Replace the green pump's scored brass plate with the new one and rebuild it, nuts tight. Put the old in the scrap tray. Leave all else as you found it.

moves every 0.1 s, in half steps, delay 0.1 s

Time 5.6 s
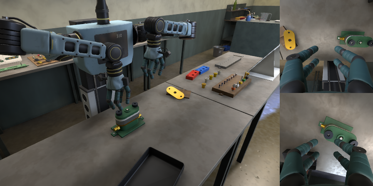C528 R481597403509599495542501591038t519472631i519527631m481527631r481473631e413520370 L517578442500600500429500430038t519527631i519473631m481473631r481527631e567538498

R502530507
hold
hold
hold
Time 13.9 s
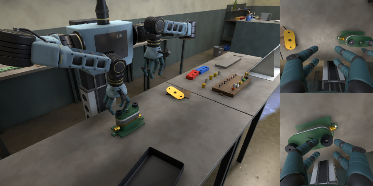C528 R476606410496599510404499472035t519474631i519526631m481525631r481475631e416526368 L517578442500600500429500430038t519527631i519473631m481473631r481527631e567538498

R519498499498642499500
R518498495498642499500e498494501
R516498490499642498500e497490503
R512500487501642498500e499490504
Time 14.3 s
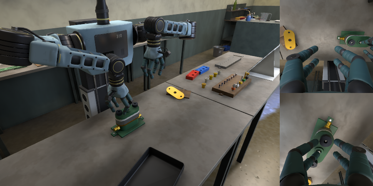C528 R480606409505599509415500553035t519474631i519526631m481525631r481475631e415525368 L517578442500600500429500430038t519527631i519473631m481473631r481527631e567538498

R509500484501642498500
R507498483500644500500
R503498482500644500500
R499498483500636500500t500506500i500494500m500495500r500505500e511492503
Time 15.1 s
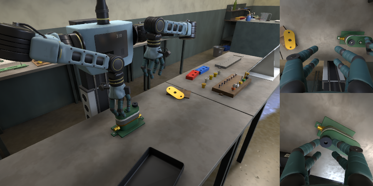C528 R481606404510599495539501592024t518479632i519519632m481521631r481479631e416523369 L517578442500600500429500430038t519527631i519473631m481473631r481527631e567538498

Rt500503499i500498499m500499500r500501500
Rt500516495i500481493m500483493r500517493
Rt500526489i500465481m500469482r500531482
R499498502500492500500t500532484i500457472m500462474r500538474
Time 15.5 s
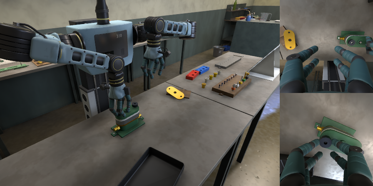C528 R481607404510599496541500591022t518480631i519518631m481512629r481488629e416523369 L517578442500600500429500430038t519527631i519473631m481473631r481527631e567538498

R501498509500452500500t500529486i500460474m500475483r500525483
R502498515500408500500t500527487i500461476m500478486r500522486
R501498519500374500500t500526488i500462477m500479487r500521487e494504498
R497498522500360500500i500463478m500480487r500520487e496502499
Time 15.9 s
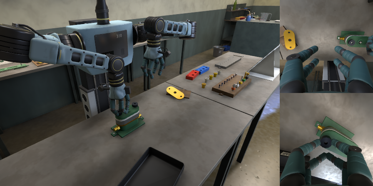C528 R482607405510599499509500600021t518481631i519518631m481505626r481495626e415524368 L517578442500600500429500430038t519527631i519473631m481473631r481527631e567538498

R494498521500356500500t500525489m500480488r500520488e498504499
R490498520500356500500i500464479e499506498
R486498519500356500500m500481488r500519488e502506499
R483498516500356500500e501508496
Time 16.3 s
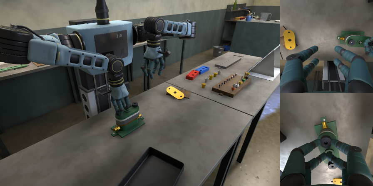C528 R481607408508599507440500580021t518481631i519518631m481505626r481495626e415524368 L517578442500600500429500430038t519527631i519473631m481473631r481527631e567538498

R479498513500356500500e503510497
R479498508500356500500e505508497
R478498504500356500500e510504501
R479498500500356500500e512502502
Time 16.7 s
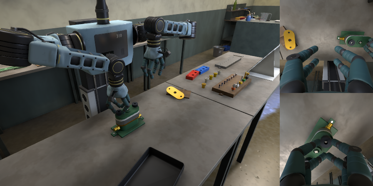C528 R477607409500599510400500507021t519481631i519518631m481505626r481495626e415526368 L517578442500600500429500430038t519527631i519473631m481473631r481527631e567538498

R480498496502356501500t500524489i500465480m500481488r500519488e511502499
R481498492502356501500e511502499
R485498489500356500500
R487500488500356500500
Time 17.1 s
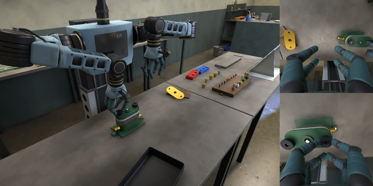C528 R474606408491599507437500422021t519481631i519518631m481505626r481495626e417526368 L517578442500600500429500430038t519527631i519473631m481473631r481527631e567538498

R492500485500356500500
R496498484499354502500e510496501
R501498484499354502500e506494500
R505498485500354500500e504496501
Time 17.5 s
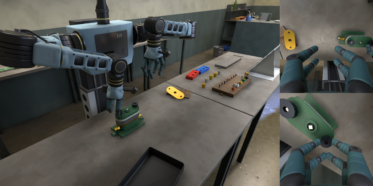C528 R473606404489599498518500402021t519481630i519518631m481505626r481495626e418526368 L517578442500600500429500430038t519527631i519473631m481473631r481527631e567538498

R508500486500356500500e500498500
R510500488500356500500e499498502
R513498491500356500500
R516498496499356502500
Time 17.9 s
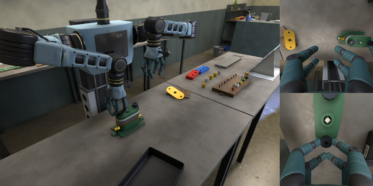C528 R475606401495599490586500449021t519481630i519518631m481505626r481495626e418526368 L517578442500600500429500430038t519527631i519473631m481473631r481527631e567538498

R516500501499356502500
R516500503500362500500t500518493i500472486m500486492r500514492e494502500
R511500503500394500500t500506499i500490497m500495498r500505498e494498500
R507500504500436500500t500499500i500501500m500501500r500499500
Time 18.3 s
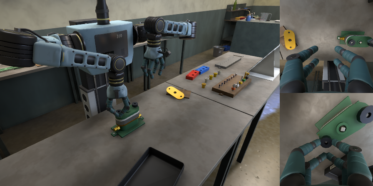C528 R479606401503599490595500530021t519481630i519518631m481505626r481495626e416526368 L517578442500600500429500430038t519527631i519473631m481473631r481527631e567538498

R501500502500478500500t500497500i500503500m500503500r500497500
R498500501500510500500t500495500i500505500m500505500r500495500
R490500499500556500500t500493500i500506500m500513503r500487503
R484498497498600499500t500495500m500514503r500486503
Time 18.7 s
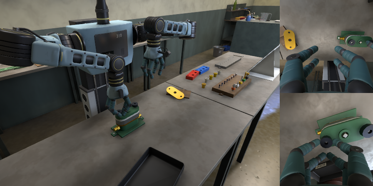C528 R479606401504599490591500542030t519477631i519523631m481509627r481491627e416526368 L517578442500600500429500430038t519527631i519473631m481473631r481527631e567538498

R481498501498628499500t500499500i500502499m500513503r500487503e510498501
R480498504498640499500m500509502r500491502e510496501
R481500509500642500500e510498501
R482500511500642500500e506500500
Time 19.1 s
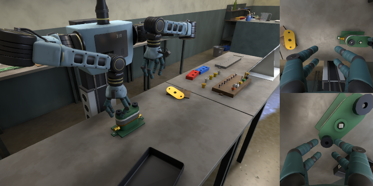C528 R476606401497599489595500470035t519474631i519526631m481523630r481477630e418526368 L517578442500600500429500430038t519527631i519473631m481473631r481527631e567538498

R483500516500642500500e502504499
R486498519500642500500e500502500
R490498520500642500500e498504499
R496498522498642499500r500499500e498502499
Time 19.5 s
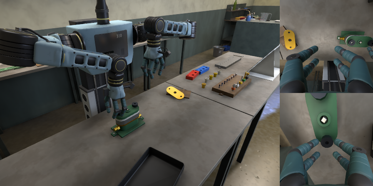C528 R473606404490599496540500408035t519475631i519525630m481525631r481475631e418526368 L517578442500600500429500430038t519527631i519473631m481473631r481527631e567538498

R500500521498642499500e498502499
R504500522500642500500m500501500e496500501
R509500519500642500500
R511498518500644500500
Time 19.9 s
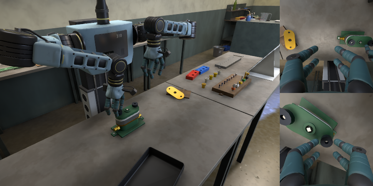C528 R473606407489599503468500405035t519475631i519525630m481525631r481475631e417526368 L517578442500600500429500430038t519527631i519473631m481473631r481527631e567538498

R514498515498644499500
R515500513500642500500e493496502
R518500510500642500500
R518500503500642500500
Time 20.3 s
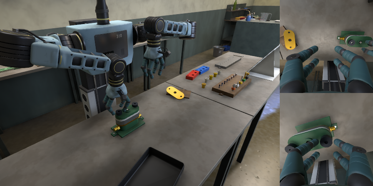C528 R476606410497599510404500472035t519475631i519525630m481525631r481475631e416526368 L517578442500600500429500430038t519527631i519473631m481473631r481527631e567538498

R520498498498642499500
R518498495498642499500e498492501
R517498493500642500500e499490502
R514500490500642500500e503486503
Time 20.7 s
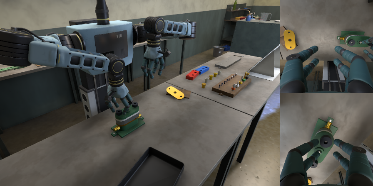C528 R480606409505599509415500553035t519475631i519525630m481526631r481475631e415525368 L517578442500600500429500430038t519527631i519473631m481473631r481527631e567538498

R511500485500642500500
R505500483498642499500
R501500482498644499500
R497498482498636499500t500505500i500495500m500495500r500505500e508494502
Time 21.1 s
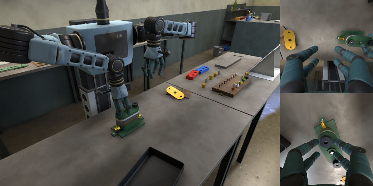C528 R482606406510599502484500599035t519475631i519525630m481526631r481475631e415524368 L517578442500600500429500430038t519527631i519473631m481473631r481527631e567538498

R498498487499602498500t500502500i500498500m500497500r500503500e508494502
R498498493500560500500t500509498i500487497m500486497r500514497
R499500498500526500500t500504500i500496500m500496500r500504500
Rt500501501i500497501m500497501r500503501
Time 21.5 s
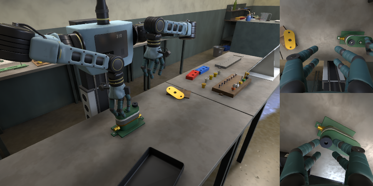C528 R481606404510599495538501593027t519478630i519522630m481521630r481479630e416523369 L517578442500600500429500430038t519527631i519473631m481473631r481527631e567538498

Rt500498501i500503501m500498502r500502502
Rt500506498i500491497m500492497r500508497
Rt500515494i500477491m500479491r500521491
R499498502t500523490i500467483m500470482r500530482
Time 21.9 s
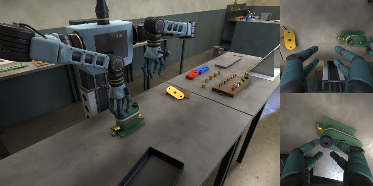C528 R481607403509599495541500591024t519480631i519520630m481514630r481486630e416523369 L517578442500600500429500430038t519527631i519473631m481473631r481527631e567538498

Rm500476485r500524485
R500498506500474500500t500523490i500467483m500480488r500520488
R502498513500430500500
R501498519500388500500e494504498
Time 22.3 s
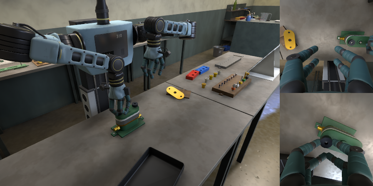C528 R481607404510599496534500594021t519481630i519519630m481505626r481495626e416523368 L517578442500600500429500430038t519527631i519473631m481473631r481527631e567538498

R499498523500366500500e496504499
R495498524500358500500e496504499
R491498522500356500500e498506499
R485498521500356500500e497510497
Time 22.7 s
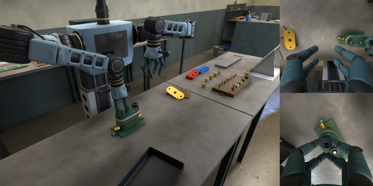C528 R481607407510599504458500591021t519481630i519518630m481505626r481495626e415524368 L517578442500600500429500430038t519527631i519473631m481473631r481527631e567538498

R484498518500356500500e504506499
R481498513500356500500
R478498510500356500500
R477498506500356500500
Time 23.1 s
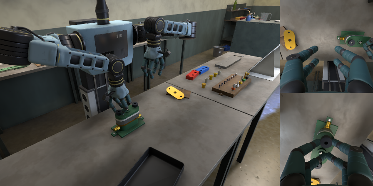C528 R479607409503599510404500528021t519481630i519518630m481505626r481495626e415525368 L517578442500600500429500430038t519527631i519473631m481473631r481527631e567538498

R479498502499356502500e509504497
R478498497499356502500e513500500
R481498494499356502500e515496500
R482498490500356500500e510500501
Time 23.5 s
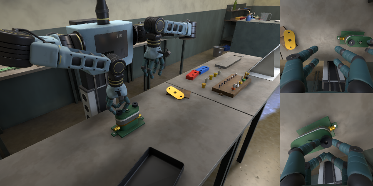C528 R475607409494599509416500446021t519481630i519518630m481505626r481495626e416526368 L517578442500600500429500430038t519527631i519473631m481473631r481527631e567538498

R485498487500356500500e508502500
R490498484500356500500e508502500
R495498484499356502500e507500498
R499498483499356502500e510498501
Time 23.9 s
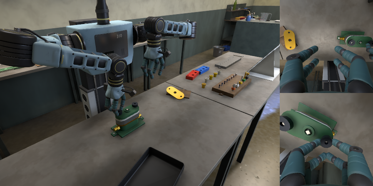C528 R473606406489599501486500401021t519482630i519519631m481505626r481495626e418526368 L517578442500600500429500430038t519527631i519473631m481473631r481527631e567538498

R503498482499354502500e504498499
R507498483500354500500e500500500
R510498486500354500500e498500499
R514498490500356500500t499521491i501466482e499500502
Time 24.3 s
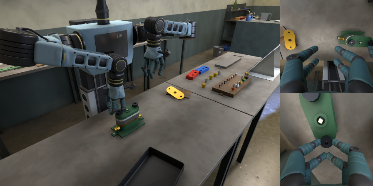C528 R474606403491599493558500418021t519482630i519519631m481505626r481495626e418526368 L517578442500600500429500430038t519527631i519473631m481473631r481527631e567538498

R517498493500356500500e498500501
R518498497500356500500e497500503
R518498501500356500500
R515498505499378502500t500511497i500481493m500490495r500510495
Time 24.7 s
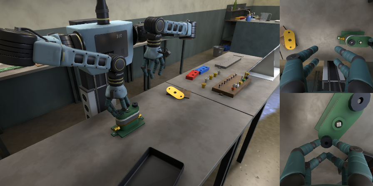C528 R477606401500599489600500501021t518482630i519519631m481505626r481495626e417526368 L517578442500600500429500430038t519527631i519473631m481473631r481527631e567538498

R511498505499416502500t501500500i500501500m500499500r500499500
R505498504t500498500i500502500m500502500r500498500
R499498502500492500500t500496500i500504500m500504500r500496500
R494498500500534500500t500494500i500506500m500512502r500489502
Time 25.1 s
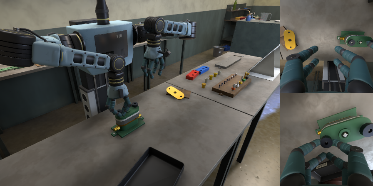C528 R479606401504599490589501546025t519480631i519521631m481506627r481493627e416526368 L517578442500600500429500430038t519527631i519473631m481473631r481527631e567538498

R488500498500580500500t500493500i500506500m500514503r500486503
R484500499498616499500t500498500i500503500m500514503r500487503e507496498
R480500502498636499500m500510502r500490502e509496499
R479498506498642499500i500499500e508496500
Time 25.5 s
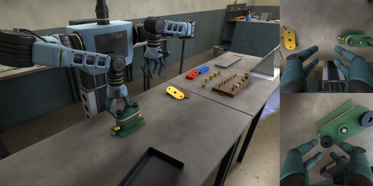C528 R477606401500599489600501501037t519474631i519526631m481520630r481480630e417526368 L517578442500600500429500430038t519527631i519473631m481473631r481527631e567538498

R480498511500642500500m500504501r500496501e504500499
R481500513500642500500e504498501
R485500516500642500500
R488500519498642499500
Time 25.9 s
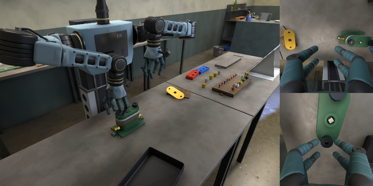C528 R474606402491599493567500426035t519475631i519526631m481525631r481475631e418526368 L517578442500600500429500430038t519527631i519473631m481473631r481527631e567538498

R494498521498642499500
R497498522498642499500e498502499
R502500521500642500500e498498501
R506500521500642500500
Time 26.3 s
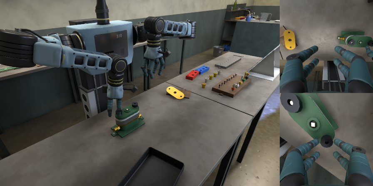C528 R473606405489599500499500400035t519475631i519526631m481525631r481475631e418526368 L517578442500600500429500430038t519527631i519473631m481473631r481527631e567538498

R509500519500642500500
R512498516498642499500
R514498515498642499500e492498500
R518498510498642499500e492494500
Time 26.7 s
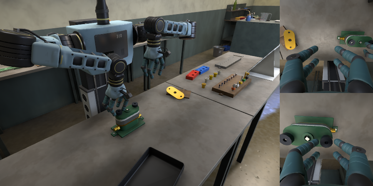C528 R475606409493599509418499443035t519475631i519526631m481525631r481475631e416526368 L517578442500600500429500430038t519527631i519473631m481473631r481527631e567538498

R519500506500644500500e497490503
R520500502500644500500
R520500498500642500500
R517498493498642499500
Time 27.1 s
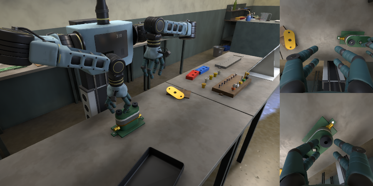C528 R478606410501599510401499514035t519475631i519526631m481525631r481475631e415525368 L517578442500600500429500430038t519527631i519473631m481473631r481527631e567538498

R514498490498642499500
R510498486499642498500e501490504
R509500484501642498500e503490503
R505500483501642498500e507490504
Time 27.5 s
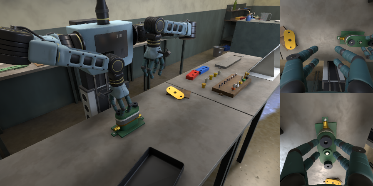C528 R481606407509599504454500589035t519475631i519526631m481525631r481475631e415524368 L517578442500600500429500430038t519527631i519473631m481473631r481527631e567538498

R499500481500644500500e508492502
R496498484500620500500t500510500i500489500m500490500r500510500
R497498491498580499500t500505499i500492498m500492498r500508498
R499498498500542500500t500503500i500496500m500497500r500503500
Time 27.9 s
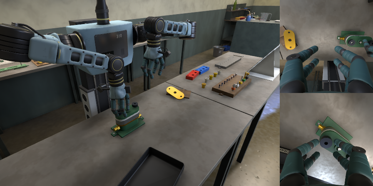C528 R481606404510599497530500595027t519479631i519522631m481522631r481478631e416523369 L517578442500600500429500430038t519527631i519473631m481473631r481527631e567538498

Rt500499500m500496500r500504500
Ri500501500
hold
Rt500505499i500492498m500494498r500506498
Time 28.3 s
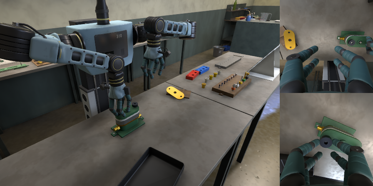C528 R481606403510599496542500591027t519478631i519521631m481517631r481483631e416523369 L517578442500600500429500430038t519527631i519473631m481473631r481527631e567538498

Rt500514495i500478492m500482492r500518492
Rt500522491i500468484m500472484r500528484
R499500502498492499500t500522490i500467483m500474485r500526485
R500500508500452500500t500523490i500467482
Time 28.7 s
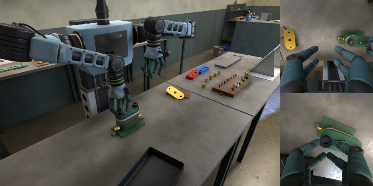C528 R481606403510599496541500591022t519480630i519518630m481505626r481495626e416523369 L517578442500600500429500430038t519527631i519473631m481473631r481527631e567538498

R500500515500406500500
R498500520500372500500e492506498
R496500522500358500500e498502499
R491500522500354500500
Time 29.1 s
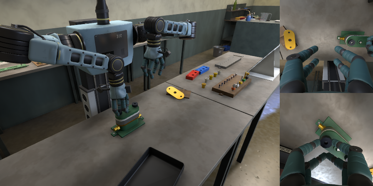C528 R482606406511599501488500599021t519481630i519518630m481505626r481495626e415524368 L517578442500600500429500430038t519527631i519473631m481473631r481527631e567538498

R488498519500354500500
R484498518500354500500
R481500515500354500500e506504500
R480500511500354500500
